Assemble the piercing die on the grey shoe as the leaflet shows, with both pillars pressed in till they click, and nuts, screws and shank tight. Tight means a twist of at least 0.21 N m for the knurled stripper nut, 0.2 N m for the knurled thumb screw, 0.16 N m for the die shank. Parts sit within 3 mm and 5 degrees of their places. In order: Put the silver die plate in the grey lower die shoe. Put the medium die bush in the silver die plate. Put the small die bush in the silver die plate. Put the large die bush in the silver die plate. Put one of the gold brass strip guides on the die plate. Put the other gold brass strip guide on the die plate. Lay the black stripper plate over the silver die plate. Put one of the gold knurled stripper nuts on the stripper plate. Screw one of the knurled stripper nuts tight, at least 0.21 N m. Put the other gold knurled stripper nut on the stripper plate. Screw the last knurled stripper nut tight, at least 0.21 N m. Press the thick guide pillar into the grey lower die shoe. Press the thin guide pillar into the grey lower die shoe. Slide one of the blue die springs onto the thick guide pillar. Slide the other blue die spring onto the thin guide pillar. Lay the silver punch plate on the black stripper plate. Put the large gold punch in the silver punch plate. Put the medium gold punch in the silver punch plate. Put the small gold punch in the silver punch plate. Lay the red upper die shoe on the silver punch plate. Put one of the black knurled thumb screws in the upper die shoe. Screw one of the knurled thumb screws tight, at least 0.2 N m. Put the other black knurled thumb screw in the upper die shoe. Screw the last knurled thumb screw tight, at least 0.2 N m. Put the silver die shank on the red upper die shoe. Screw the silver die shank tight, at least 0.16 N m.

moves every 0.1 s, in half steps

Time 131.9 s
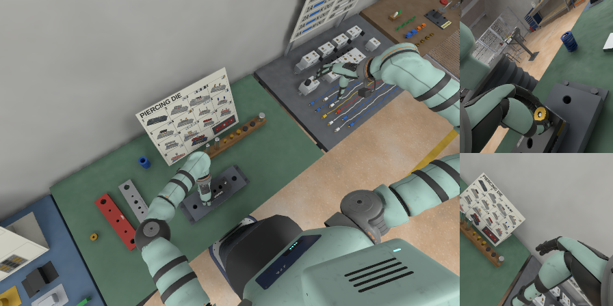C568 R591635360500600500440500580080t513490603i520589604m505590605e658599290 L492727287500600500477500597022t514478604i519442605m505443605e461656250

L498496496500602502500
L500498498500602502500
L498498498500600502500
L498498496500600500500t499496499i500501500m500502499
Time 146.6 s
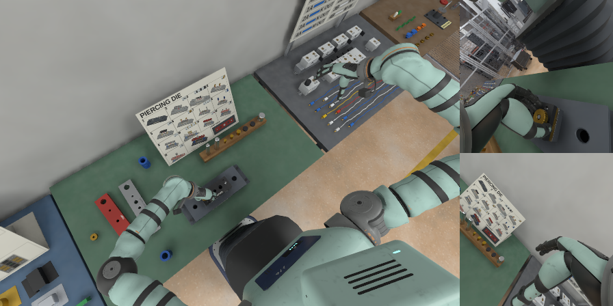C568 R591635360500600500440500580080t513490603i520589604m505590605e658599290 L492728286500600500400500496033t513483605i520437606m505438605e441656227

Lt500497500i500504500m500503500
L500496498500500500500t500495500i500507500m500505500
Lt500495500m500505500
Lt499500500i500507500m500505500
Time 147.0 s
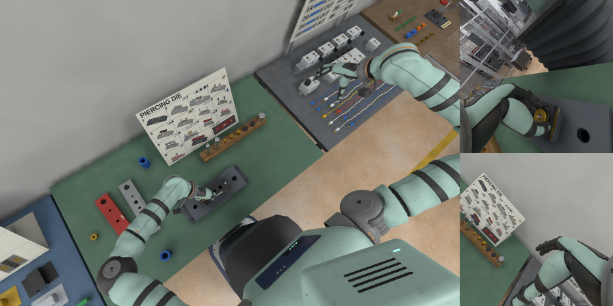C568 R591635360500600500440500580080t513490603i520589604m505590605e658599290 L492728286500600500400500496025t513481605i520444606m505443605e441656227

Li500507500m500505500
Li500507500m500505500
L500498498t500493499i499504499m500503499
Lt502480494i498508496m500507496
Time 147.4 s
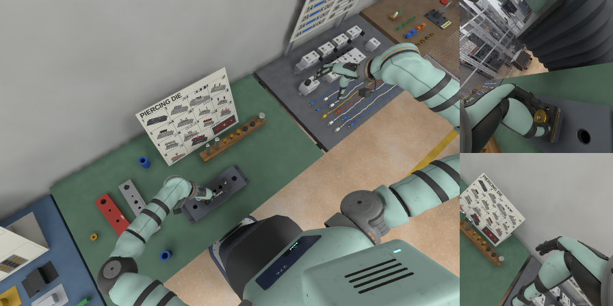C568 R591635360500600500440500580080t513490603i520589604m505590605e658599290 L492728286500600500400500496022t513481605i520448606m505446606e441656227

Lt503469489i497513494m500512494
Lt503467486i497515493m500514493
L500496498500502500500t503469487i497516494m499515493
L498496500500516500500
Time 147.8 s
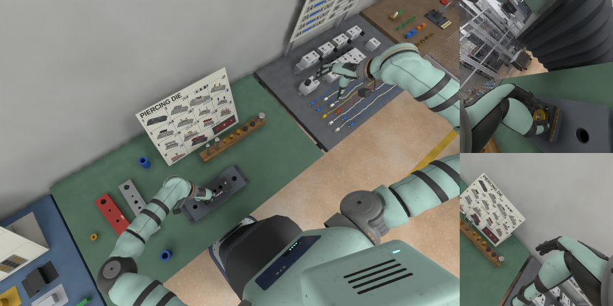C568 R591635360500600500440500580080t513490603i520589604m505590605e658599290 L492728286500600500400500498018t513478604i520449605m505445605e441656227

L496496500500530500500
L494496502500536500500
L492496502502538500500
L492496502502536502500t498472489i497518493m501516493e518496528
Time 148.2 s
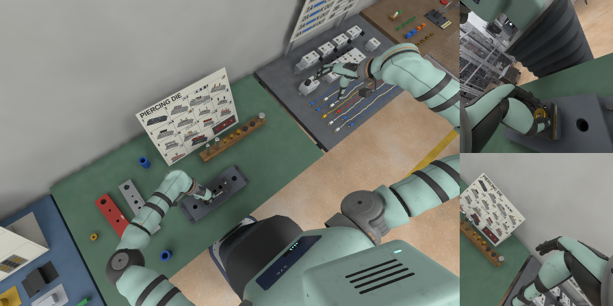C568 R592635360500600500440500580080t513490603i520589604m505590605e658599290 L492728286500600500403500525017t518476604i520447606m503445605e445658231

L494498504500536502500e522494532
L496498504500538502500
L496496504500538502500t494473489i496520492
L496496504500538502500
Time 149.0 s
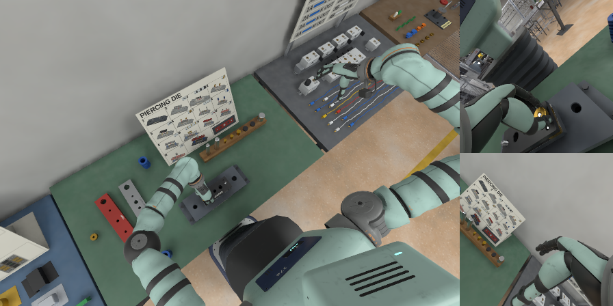C568 R591635360500600500440500580080t513490603i520589604m505590605e658599291 L492728287500600500429500570017t521475604i519445606m504446605e454658243

hold
Lt486475489
hold
L500498500500500500500t486474488i498522491
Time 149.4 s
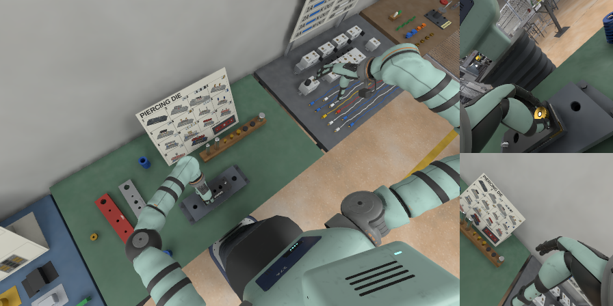C568 R591635360500600500440500580080t513490603i520589604m505590605e658599291 L492728287500600500430500571019t514476604i519444606m504446605e455658244

hold
hold
Li495520492m500514493
L500496496500500500500
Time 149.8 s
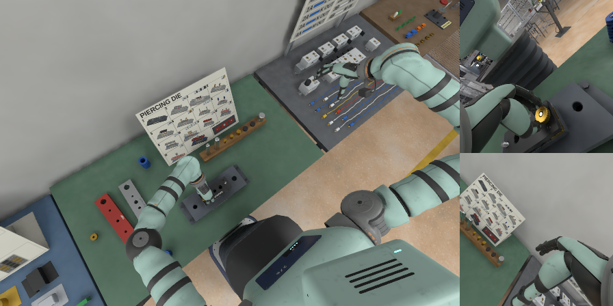C568 R592635360500600500440500580080t513490603i520589604m505590605e658599290 L493728287500600499429501571006t499466599i521447606m505449604e455658243

Lt508481493i495520492
Lt515487495i496519493m499512495
Lt512493498i496518493
Lt512492498m500512495
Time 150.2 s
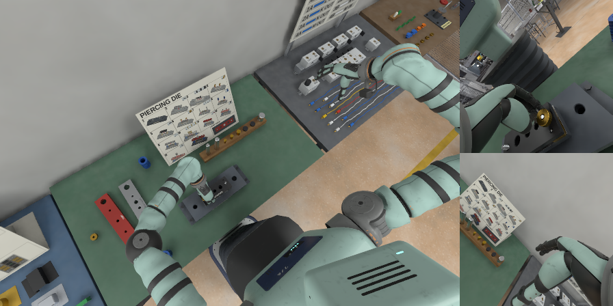C568 R592635360500600500440500580080t513490603i520589604m505590605e658599291 L493728286501600499429501571000t502455596i517450605m504452604e454658243

Lt512491497i498519492m501513494
L488500504t512491495i500520492m500512494
Lt511491495i501520492m498513494
hold
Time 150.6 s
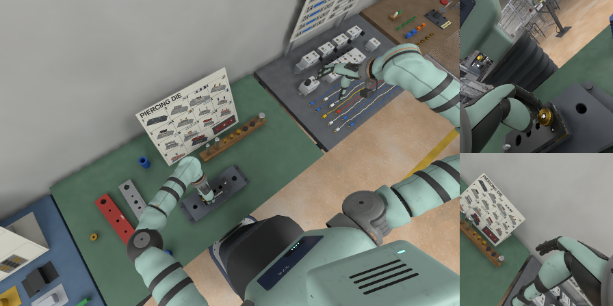C568 R592635360500600500440500580080t513490603i520589604m505590605e658599291 L494727287501600499429501571000t505455596i519450606m508452605e454658243

Lt508500500i497512495m498507497
L484500502t506516505i502499499m498496500
Lt506528507i502488499m498486501
Lt506531507i502487499m499485501
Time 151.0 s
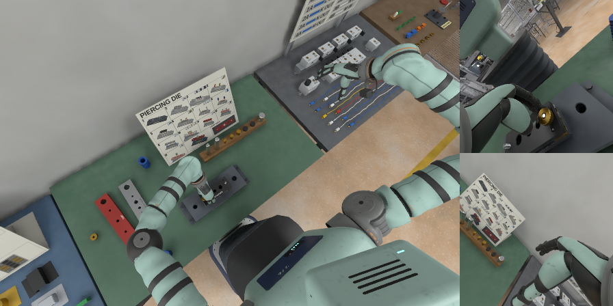C568 R592635360500600500440500580080t513490603i520589604m505590605e658599291 L494727287501600499429501571002t504459596i519445605m506445605e454658243

Lt508535508i501488499m499489501
Lt512536507i501495500
Lt514527504
L500498496502498500500t504504501i500501501
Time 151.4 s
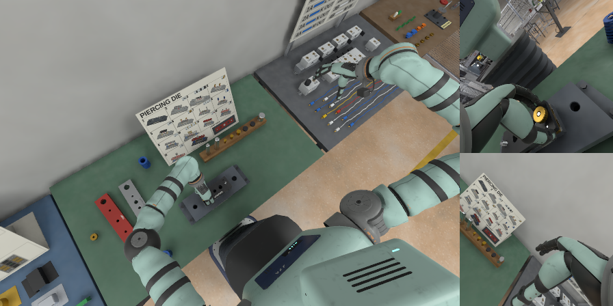C568 R590635360500600500440500580080t513490603i520589604m505590605e658599291 L491728287501600499429501570047t516496604i520437605m505437606e454658243

L504496494502486502500t499491500m500501499
L506496490502468502500t496488500
L504496492502442500500t497491500
L498498496502420500500
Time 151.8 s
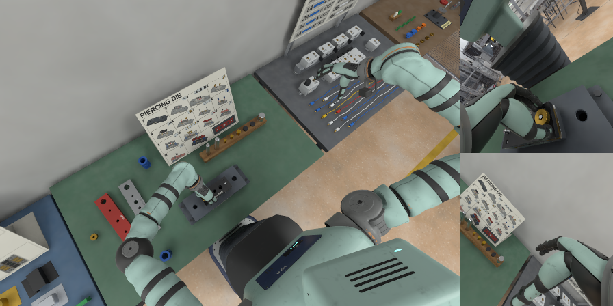C568 R592635360500600500440500580080t513490603i520589604m505590605e658599290 L493728286499600500410499543035t513485604i520437606m505438605e449658238

L496498496500412500500e457496442
L498496496500416498500
L500496498502446498500
hold
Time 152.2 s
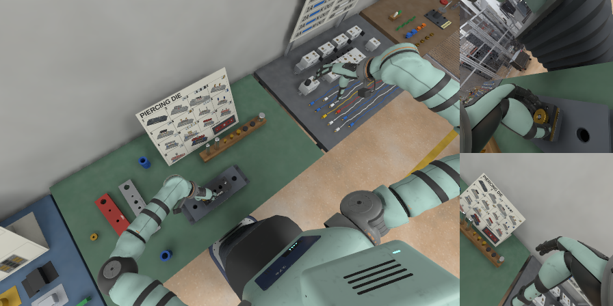C568 R591635360500600500440500580080t513490603i520589604m505590605e658599290 L492728286499600500400499496033t513484604i520437606m505438605e442657227

hold
L500498498500500498500t500498500i500504500m500502500
Lt500496500i500507499m500504500
Lt500496500m500504500
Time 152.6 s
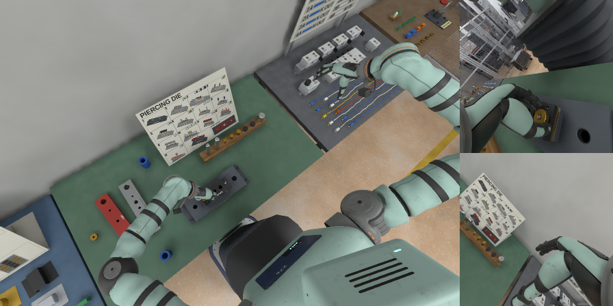C568 R591635360500600500440500580080t513490603i520589604m505590605e658599290 L492728286500600500400500496028t513482605i520442605m505441605e442657226

Lt500495500i500506500m500504500
Lt500501500i500504500m500504500
Li500504500m500504500
Li500505500m500499500
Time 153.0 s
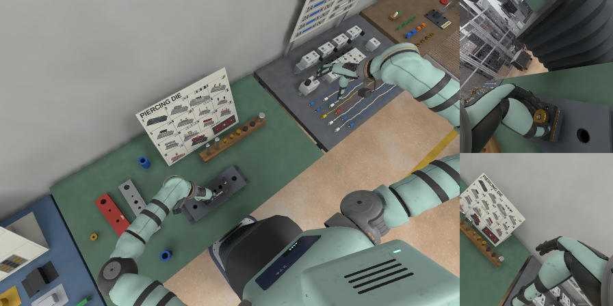C568 R591635360500600500440500580080t513490603i520589604m505590605e658599290 L492728286500600500400500496024t512482605i521447605m505444605e442657226

Lt501487497i499505498m500504498
Lt502474492i498510496m500509496
Lt503470490i497512495m500512495
L500496498500502500500t502477493i498510497m500509497
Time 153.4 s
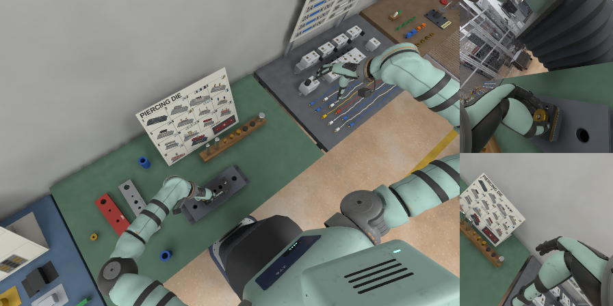C568 R591635360500600500440500580080t513490603i520589604m505590605e658599290 L492728286500600500400500496020t513478604i520448605m505445604e441657226

L498496498500516500500
L496498500500530500500t501477492i498512496m499511496
L494498500500536500500t501475491i498514495m499513495
L492498500500538502500t501472489i497516494m499514494
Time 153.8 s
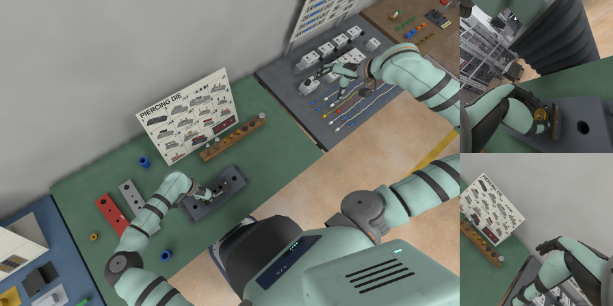C568 R592635360500600500440500580080t513490603i520589604m505590605e658599290 L492728287500600500402500518019t515477604i521446606m504445605e444658230

L492498502500538502500t500471488i497517493
L494498502500538500500t498472488i497519492
L496498502502538500500t496474489m501514494e522494532
L498498502502538502500
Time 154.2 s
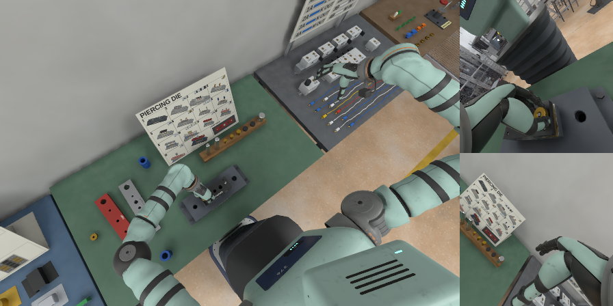C568 R591635360500600500440500580080t513490603i520589604m505590605e658599290 L491728287500600500411500545016t519474604i523446605m503444605e448658236

L500496504500538502500t493475489m501515493
L500496506500536502500
L500496506500524502500
Lt490477490i494518493
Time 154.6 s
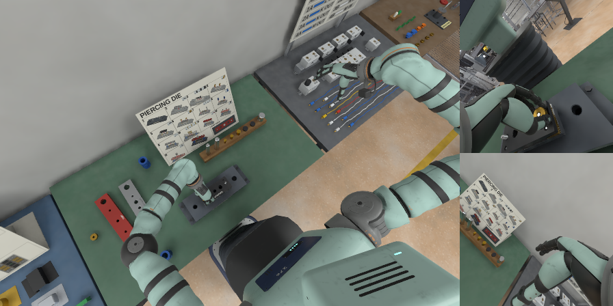C568 R591635360500600500440500580080t513490603i520589604m505590605e658599291 L491728287500600500422500562015t521473603i523447605m503445605e452658241

hold
Lt488478490m502516493
L500498500500500500500
hold
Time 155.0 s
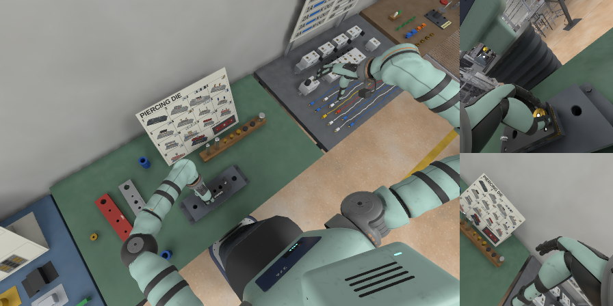C568 R591635360500600500440500580080t513490603i520589604m505590605e658599291 L491728286500600500422500562016t519474603i520446605m503445605e452658241

Lt487477489
hold
Lt491479491i498516494m501514493
Lt494491498i499507498m501506498
Lt501500500i500499500m499500500
Lt500501500i499499500m500499500
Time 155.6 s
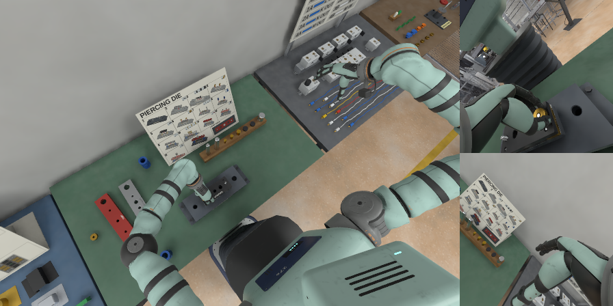C568 R591635360500600500440500580080t513490603i520589604m505590605e658599291 L491728287500600500422500562018t520475604i520445606m504444605e452658241

Lt499502500i499499500m500499500
Lt498502500i499499500m500498500
Lt498505500i499497500m500496500
Lt495508500i500495499m501494500
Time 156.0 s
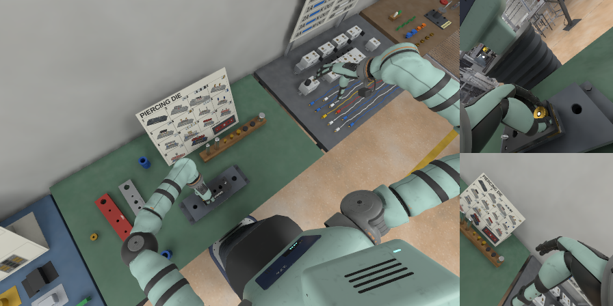C568 R591635360500600500440500580080t513490603i520589604m505590605e658599290 L491728287500600500422500563024t520477604i520441606m503441605e452658241

Lt494507501i500495499
Lt495504501i500497499m502499500
Li500499500m501501500
L502496494502488500500t498500500i500501500
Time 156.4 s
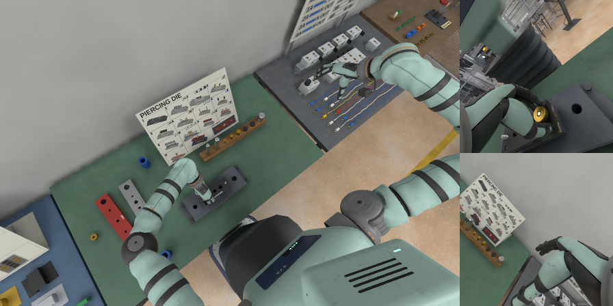C568 R591635360500600500440500580080t513490603i520589604m505590605e658599290 L491728287500600500422500562034t514484605i520437605m505437605e452658241

L506496492502470500500
L504496492500450500500
L502498494500434500500
L500498496502428500500
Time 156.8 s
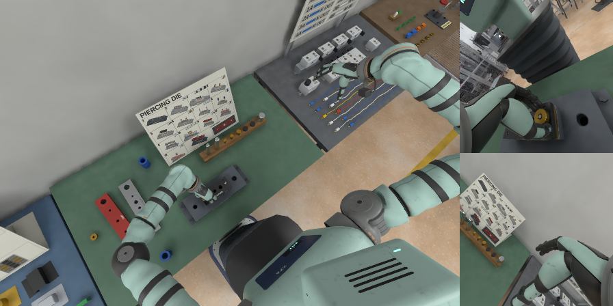C568 R591635360500600500440500580080t513490603i520589604m505590605e658599290 L492728286499600500405499532033t513484604i520438605m505438605e446658234

L500496498502428498500e466492452
L500496498500450498500
hold
hold
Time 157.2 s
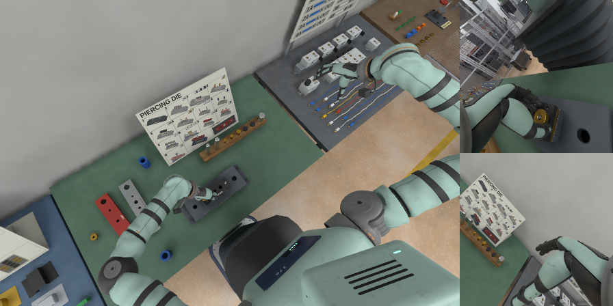C568 R591635360500600500440500580080t513490603i520589604m505590605e658599290 L492728286499600500400499496033t513484604i520438605m505438605e442657227

Lt500499500i500501500m500502500
Lt500495500i500504500m500505500
hold
Lt500498500i500504500m500505500
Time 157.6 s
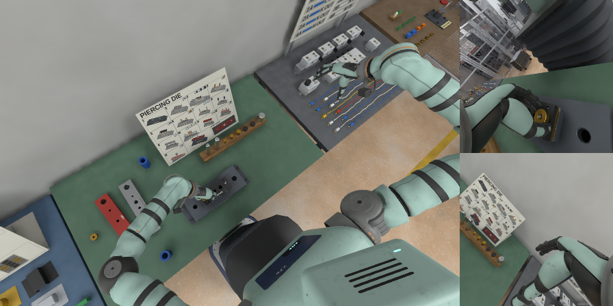C568 R591635360500600500440500580080t513490603i520589604m505590605e658599290 L492728287500600500400500496028t513482605i520441605m505442605e442657227

L500498496t500501500i500504500m500505500
Li500504500m500505500
Li500504500m500501500
Li500504500m500499500
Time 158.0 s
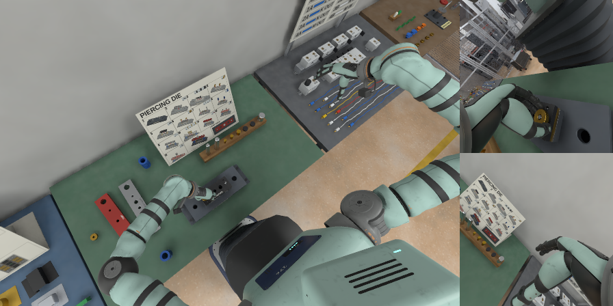C568 R591635360500600500440500580080t513490603i520589604m505590605e658599290 L492728286500600500400500497025t513483605i520445605m505445606e442657227

Li500504501
Li500504500
Lt500495499i500501499m500503499
Lt501486497i499505498m500507498
Lt501483496i499506497m500508497
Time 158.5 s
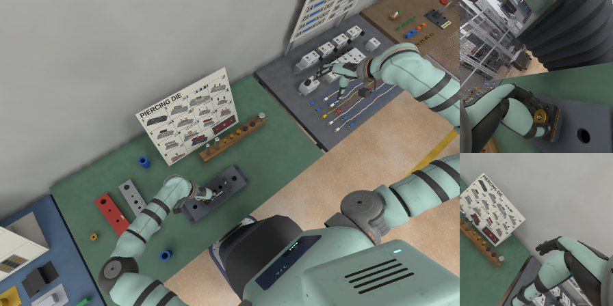C568 R591635360500600500440500580080t513490603i520589604m505590605e658599290 L492728286500600500400500497022t513481604i520447605m505445605e442657227

L498496498502512500500t501482495i498508497m500508496
L494496498502528500500t501480494i498510497m500510496
L492496500500536500500t501479493i498511496m499511495
L492496502500538500500t501479493i498513495m499512495
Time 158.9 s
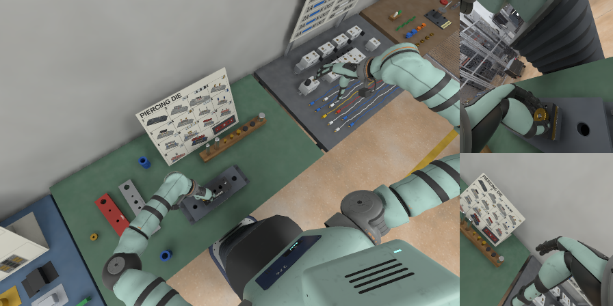C568 R591635360500600500440500580080t513490603i520589604m505590605e658599290 L492728287500600500401500514020t515478604i520446605m505445605e444658230

L492496502500538500500t500477492i498515494m499514494
L494496502500538502500t499475491i497518493m500515493
L496498502500538502500t497475490i497520492m500516492
L496498502500538502500m501515493
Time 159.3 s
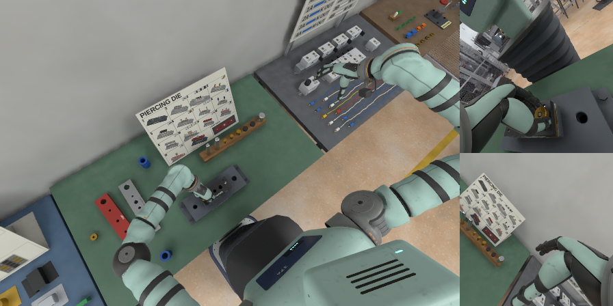C568 R591635360500600500440500580080t513490603i520589604m505590605e658599290 L492728287500600500409500541018t519476604i519444606m504446605e448659236

L496496502500538502500t493476490
L496496502500538500500
L496496504500526500500t490476490i499521492
Lt488476490
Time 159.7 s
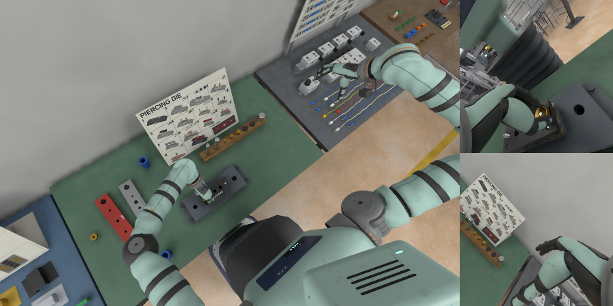C568 R592635360500600500440500580080t513490603i520589604m505590605e658599291 L492728287501600500421501561018t523475603i518444606m505447605e453659241

L494498502502504502500
Lt486476490
hold
L500498500500500500500t485476490i497519493
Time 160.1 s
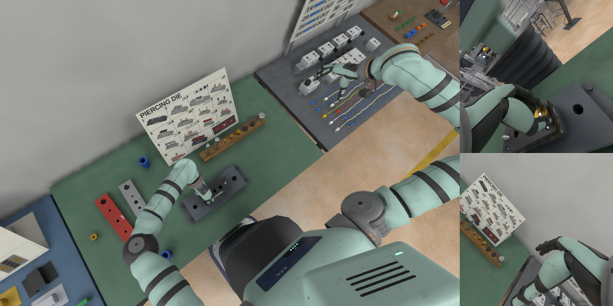C568 R591635360500600500440500580080t513490603i520589604m505590605e658599291 L492728287500600500422500562017t521475603i521445605m505446605e453659241

hold
hold
Lt485475489
Lt487476489i497516494m500514494
Lt494489497i498508498m500507498
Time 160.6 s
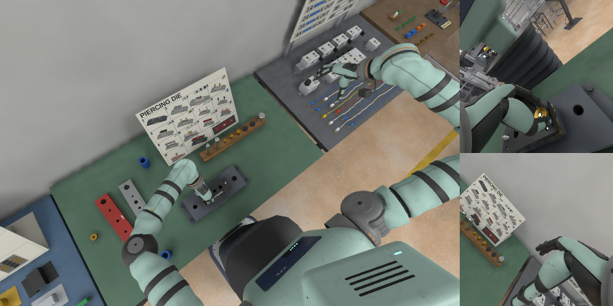C568 R591635360500600500440500580080t513490603i520589604m505590605e658599291 L492728287500600500421500562017t520476604i522446605m506446605e452659240

Lt501500500i500499500m499500500
Lt500501500m500499500
Lt499502500i500499500m500498500
Lt498502500i500499500m500498500
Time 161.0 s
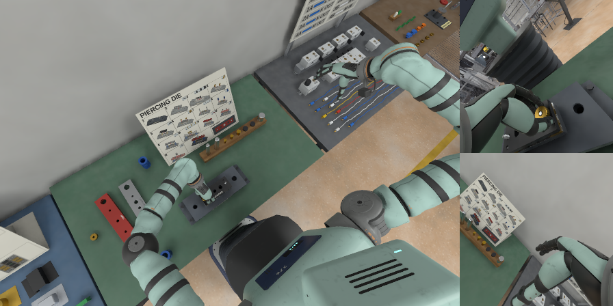C568 R591635360500600500440500580080t513490603i520589604m505590605e658599291 L492728288500600500422500562023t522478604i522442606m505444605e453659241

Lt498503500i499498500m500497500
Lt495506500i499495499m500494499
Lt494505501i498495499m500495500
Lt494503500
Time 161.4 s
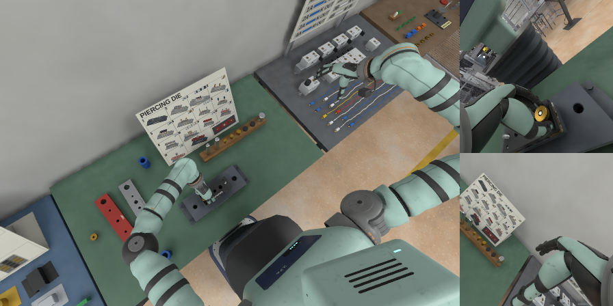C568 R591635360500600500440500580080t513490603i520589604m505590605e658599290 L492728288500600500422500562033t516483604i521438605m505439605e453659241

Lt496501500i499499500
L500498494500490500500i500501500
L502496490500474502500
L502496490500456500500t499500500
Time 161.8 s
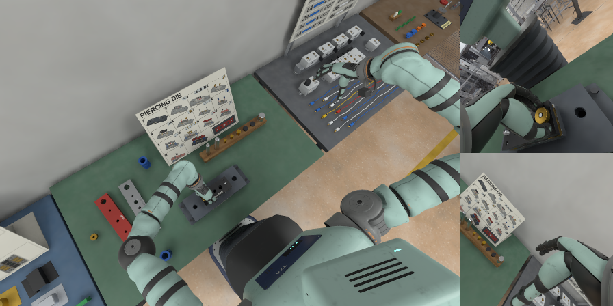C568 R591635360500600500440500580080t513490603i520589604m505590605e658599290 L492728287499600500414499551033t514483604i520438605m505438605e451659239

L500498492502438500500
L498498496502428500500
L498496496500426498500e464494448
L500496496500446498500
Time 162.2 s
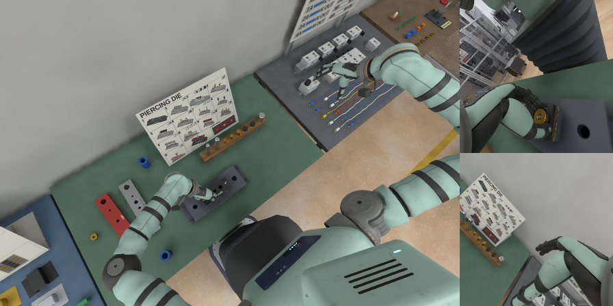C568 R591635360500600500440500580080t513490603i520589604m505590605e658599290 L492728286499600500400499502033t513484604i520438605m505438605e443659228

L500498498502476498500
hold
hold
L500496498500500500500t500496500i500504500m500505500
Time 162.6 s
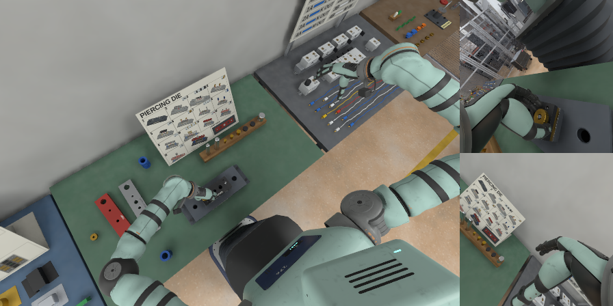C568 R591635360500600500440500580080t513490603i520589604m505590605e658599290 L492728287500600500400500496033t513483604i520438605m505438605e442659226

hold
Li500504500
L500498496t500502500i500504500m500505500
Lt500502500i500504500m500505500
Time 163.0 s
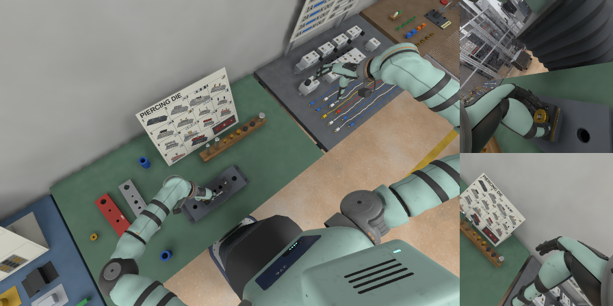C568 R591635360500600500440500580080t513490603i520589604m505590605e658599290 L492728286500600500400500496026t513482604i520443605m505444605e442658226

Li500504500m500505500
Li500504500m501499500
Li500504500
Li500504500
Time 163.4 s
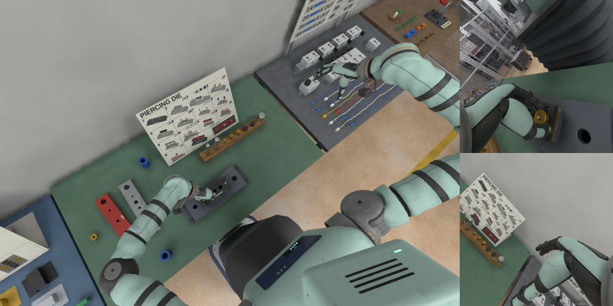C568 R591635360500600500440500580080t513490603i520589604m505590605e658599290 L492728286500600500400500496025t513483604i520447605m506444606e442659226

Lt500499500i499500500m500501499
Lt500489498i499504498m499506498
Lt501480495i498509497m499511496
Lt502477493i498511496m499512495
Lt502479494m500511496
L498496500500510500500t501477493i498512496m500512495
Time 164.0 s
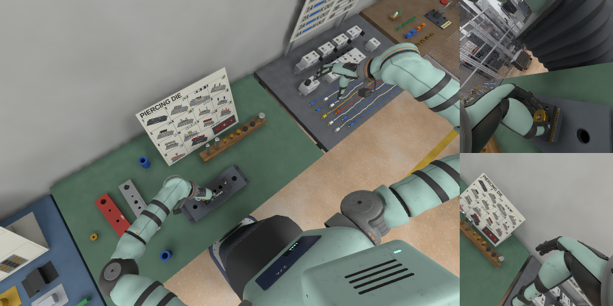C568 R591635360500600500440500580080t513490603i520589604m505590605e658599290 L492728286500600500400500497020t514479604i520448605m505446605e442659226

L494496500500526500500
L492498500500534500500t500476492m499513495
L492498502500538502500t499474490i498515494m499516493
L492498502500538502500t499472489i497517493m499517492
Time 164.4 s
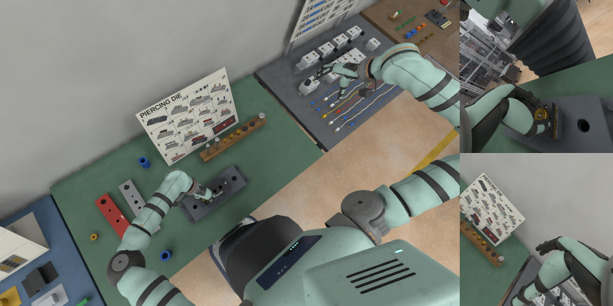C568 R592635360500600500440500580080t513490603i520589604m505590605e658599290 L492728287500600500403500523019t516477604i521446606m505446605e445659230

L492498502500538500500t498473489i497519492
L494498502500538500500t497474490
L496498502502538502500t495475490i497521492
L496498502502540502500
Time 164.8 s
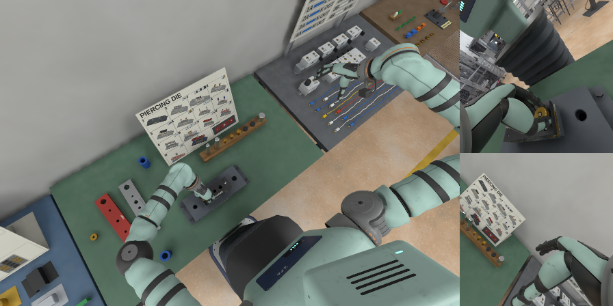C568 R591635360500600500440500580080t513490603i520589604m505590605e658599291 L492728287500600500413500549017t520475604i521445606m503447605e449660236

L498498504500540502500t492476490
L498498506500528502500
Lt490477490
L498496506500504500500
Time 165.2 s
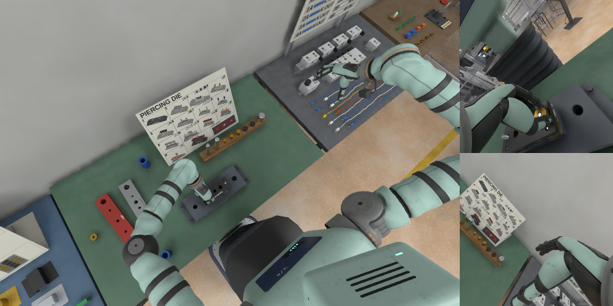C568 R591635359500600500440500580080t513490603i520589604m505590605e658599291 L492728287500600500421500562016t521475603i520445606m503447605e452660240

Lt487477490i497521491
L498498500500500500500
Lt486478490
Lt486477490i495519493m502517492
